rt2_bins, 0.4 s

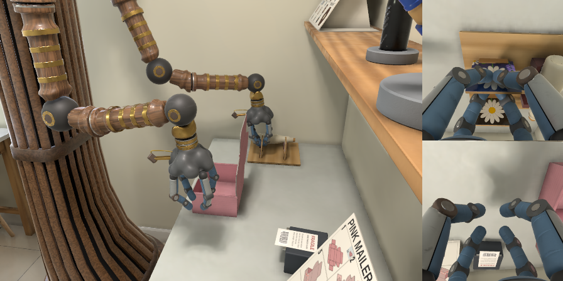R 529 -314 936, 11 7 -99, 69 71 12, 40, tips 0 -30 179, 29 0 179, 0 30 179, -30 0 179. L 681 339 842, 14 0 -99, -73 68 -10, 8, tips 0 13 178, 13 1 178, -1 -15 178, -15 -2 178. Base. Camera 735 -1123 1490, -18 90 -40, 98 19 -2

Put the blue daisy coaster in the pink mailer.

0 128 128 128 128 128 128 203 128 128 128 128 128 128 128 128 128 128 128 128 126 126 155 128 128 128 255 128 128 128 128 128 128 129 128 127 128 129 128 128 128 128
